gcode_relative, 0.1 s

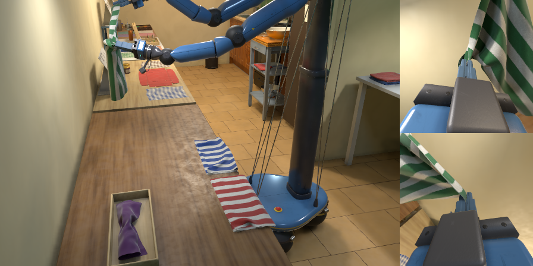R 896 -96 1433, 95 0 -31, 31 1 95, 5. L 900 80 1276, 93 -28 24, -8 -79 -61, 2. Base. Camera 846 1639 1540, -18 -89 -42, -98 20 -2

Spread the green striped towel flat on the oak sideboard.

T1 G91 G1 X0.0 Y0.0 Z0.0 A0.0 B0.0 C0.0 S0.1
T2 G91 G1 X0.0 Y0.0 Z0.0 A0.0 B0.0 C0.0 S0.0
